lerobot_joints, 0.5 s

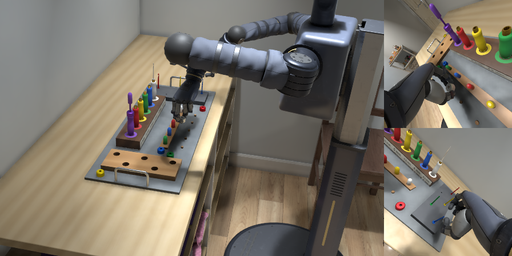R joints 63 64 -74 125 -135 55 -133, 503 -194 103, 12 5 -99, 92 38 13, 12, tips 18 28 106, 17 67 108, 6 43 74, -10 40 66, -22 39 59. L joints 99 16 -116 104 87 -102 166, 453 121 77, -5 1 -100, -15 -99 0, 17, tips 15 -29 124, 23 -60 125, 7 -62 125, -10 -40 61, -21 -39 55. Torso joints 681. Base. Camera -101 1437 854, 31 -81 -50, -92 -39 5
{"right_j1.pos": 62.8, "right_j2.pos": 64.1, "right_j3.pos": -74.4, "right_j4.pos": 125.0, "right_j5.pos": -135.2, "right_j6.pos": 55.4, "right_j7.pos": -133.4, "right_grip.pos": 13, "right_thumb_x.pos": 17.5, "right_thumb_y.pos": 27.6, "right_thumb_z.pos": 106.1, "right_index_x.pos": 17.2, "right_index_y.pos": 66.5, "right_index_z.pos": 108.0, "right_middle_x.pos": 6.4, "right_middle_y.pos": 43.4, "right_middle_z.pos": 74.2, "right_ring_x.pos": -9.7, "right_ring_y.pos": 40.1, "right_ring_z.pos": 65.9, "right_little_x.pos": -21.6, "right_little_y.pos": 39.2, "right_little_z.pos": 59.4, "left_j1.pos": 98.5, "left_j2.pos": 16.0, "left_j3.pos": -115.8, "left_j4.pos": 103.8, "left_j5.pos": 87.2, "left_j6.pos": -102.1, "left_j7.pos": 166.4, "left_grip.pos": 18, "left_thumb_x.pos": 15.4, "left_thumb_y.pos": -28.8, "left_thumb_z.pos": 124.3, "left_index_x.pos": 23.4, "left_index_y.pos": -60.1, "left_index_z.pos": 125.1, "left_middle_x.pos": 6.5, "left_middle_y.pos": -61.5, "left_middle_z.pos": 125.4, "left_ring_x.pos": -9.8, "left_ring_y.pos": -40.0, "left_ring_z.pos": 61.1, "left_little_x.pos": -20.6, "left_little_y.pos": -39.2, "left_little_z.pos": 54.8, "t1.pos": 681.5, "forward.pos": 0.0, "left.pos": 0.0, "turn_left.pos": 0.0}

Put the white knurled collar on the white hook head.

{"right_j1.pos": 62.8, "right_j2.pos": 64.1, "right_j3.pos": -74.4, "right_j4.pos": 125.0, "right_j5.pos": -135.2, "right_j6.pos": 55.4, "right_j7.pos": -133.4, "right_grip.pos": 13, "right_thumb_x.pos": 17.5, "right_thumb_y.pos": 27.4, "right_thumb_z.pos": 106.4, "right_index_x.pos": 17.0, "right_index_y.pos": 66.4, "right_index_z.pos": 107.9, "right_middle_x.pos": 6.3, "right_middle_y.pos": 43.6, "right_middle_z.pos": 73.6, "right_ring_x.pos": -9.8, "right_ring_y.pos": 40.1, "right_ring_z.pos": 66.0, "right_little_x.pos": -21.5, "right_little_y.pos": 39.1, "right_little_z.pos": 59.4, "left_j1.pos": 106.1, "left_j2.pos": 5.1, "left_j3.pos": -114.1, "left_j4.pos": 86.8, "left_j5.pos": 91.1, "left_j6.pos": -102.3, "left_j7.pos": 147.3, "left_grip.pos": 2, "left_thumb_x.pos": 16.4, "left_thumb_y.pos": -38.4, "left_thumb_z.pos": 121.8, "left_index_x.pos": 22.7, "left_index_y.pos": -56.5, "left_index_z.pos": 124.1, "left_middle_x.pos": 6.3, "left_middle_y.pos": -56.3, "left_middle_z.pos": 123.5, "left_ring_x.pos": -9.8, "left_ring_y.pos": -40.9, "left_ring_z.pos": 57.2, "left_little_x.pos": -21.0, "left_little_y.pos": -40.2, "left_little_z.pos": 52.0, "t1.pos": 681.0, "forward.pos": 0.0, "left.pos": 0.0, "turn_left.pos": 0.0}
